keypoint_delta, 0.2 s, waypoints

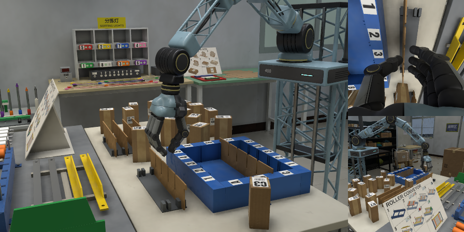R -32 392 1139, -9 100 -3, -93 -10 -35, 13, tips 0 -20 175, 30 17 178, 0 17 178, -30 17 178. Camera 548, 0 25 97, 100 2 0

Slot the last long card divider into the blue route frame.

R501531499495500499505501503t500502500i500499500m500499500r500499500
